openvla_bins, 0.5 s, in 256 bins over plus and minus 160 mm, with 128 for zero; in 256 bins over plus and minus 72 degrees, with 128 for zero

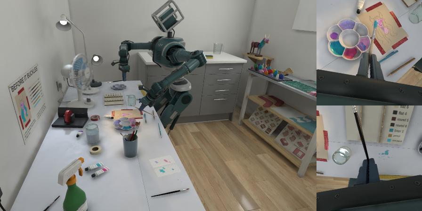R -276 -211 1658, -3 91 41, -52 -37 77, 3. L -110 21 1320, -51 58 63, 56 -33 76, 7. Base. Camera 685, 3 -91 -42

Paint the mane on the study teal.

128 128 128 128 128 128 0 128 128 128 128 128 128 0 112 63 128
